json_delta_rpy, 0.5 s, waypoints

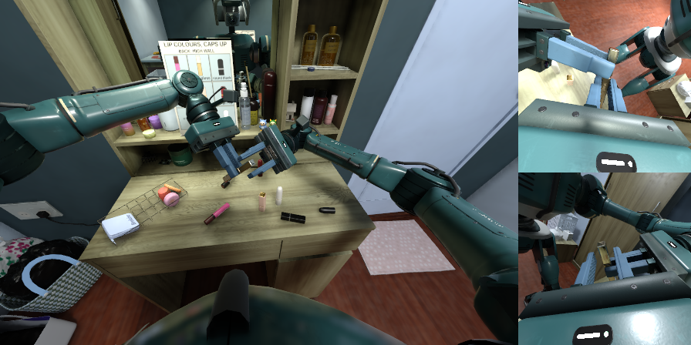R 409 -23 972, -65 76 7, 59 45 67, 33. L 418 7 953, -58 -44 -68, -73 66 20, 13. Base. Head -7 41. Camera 113 -10 1210, 75 -9 -66, -12 -99 0

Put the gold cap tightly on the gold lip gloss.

{"right": {"position": {"x": -4.4, "y": -3.5, "z": 4.0}, "rotation": {"roll": -18.5, "pitch": -20.5, "yaw": -21.5}}, "left": {"position": {"x": -0.4, "y": 0.8, "z": 0.8}, "grip": 0.00}, "base": {"forward": -0.2, "left": -0.1, "turn_left": 0.0}}
